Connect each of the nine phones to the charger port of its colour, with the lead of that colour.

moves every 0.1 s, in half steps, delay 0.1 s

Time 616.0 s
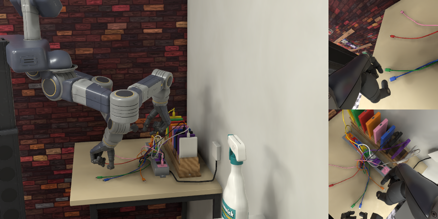C515 R482633672436576502572560534009t515529625i515564625m506543574r490540566l478539560e466584589 L438669660498600499569501427010t518471606i517435608m507457574r490460566l479461560e429597705

R491502496489514508500 L491518500
L496506503502502501500
hold
hold
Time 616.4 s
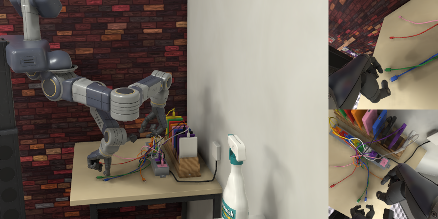C515 R480634670431572504571568519009t515529625i515564625m506543574r490540566l478539560e467583590 L436673659494600507563509423010t518471606i517435608m507457574r490460566l479461560e425600697

L502518501499494497500
L504536502499490497500
L498534499500492500500
L491522496
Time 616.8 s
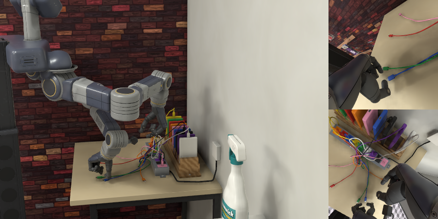C515 R480634670431572504571567519009t515529625i515564625m506543574r490540566l478539560e467583590 L436677659494600507566509425010t518471606i517435608m507457574r490460566l479461560e424602696

L491514496
L496510500
L502506505
L505502507
